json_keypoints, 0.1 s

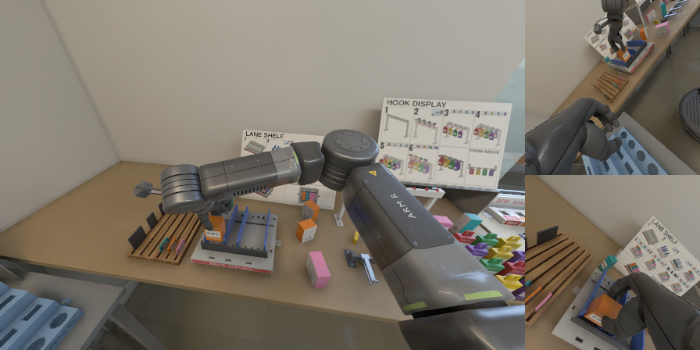R 473 -5 141, 0 0 -100, 90 -43 0, 30, tips 15 24 124, 24 69 125, 7 69 125, -10 42 56, -22 42 52. L 305 400 207, 0 -1 -100, -70 71 0, 16, tips 14 -31 124, 24 -62 125, 6 -62 125, -10 -40 66, -22 -39 60. Base. Head -18 31. Camera 107 -25 528, 79 -27 -56, -31 -95 2
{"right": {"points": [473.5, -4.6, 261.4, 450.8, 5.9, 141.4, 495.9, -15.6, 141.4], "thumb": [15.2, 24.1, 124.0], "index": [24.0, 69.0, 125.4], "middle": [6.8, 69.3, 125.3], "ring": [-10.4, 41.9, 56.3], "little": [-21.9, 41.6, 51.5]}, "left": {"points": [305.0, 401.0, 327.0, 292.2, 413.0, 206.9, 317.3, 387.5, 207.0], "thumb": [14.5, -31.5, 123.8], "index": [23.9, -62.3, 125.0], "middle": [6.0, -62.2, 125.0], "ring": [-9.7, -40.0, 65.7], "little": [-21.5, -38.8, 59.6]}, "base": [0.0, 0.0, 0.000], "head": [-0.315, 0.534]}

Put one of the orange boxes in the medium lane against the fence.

{"right": {"points": [470.8, -3.5, 242.1, 454.9, 4.1, 122.1, 486.7, -11.0, 122.1], "thumb": [16.1, 37.1, 121.1], "index": [22.5, 61.9, 123.8], "middle": [6.4, 62.3, 123.2], "ring": [-10.1, 41.7, 56.3], "little": [-21.3, 41.2, 51.8]}, "left": {"points": [305.2, 400.8, 327.0, 292.2, 412.9, 206.9, 317.6, 387.1, 207.0], "thumb": [14.5, -31.6, 123.8], "middle": [6.0, -62.1, 124.6], "ring": [-9.7, -40.0, 65.0], "little": [-21.4, -38.8, 59.7]}, "base": [0.1, 0.1, 0.000]}
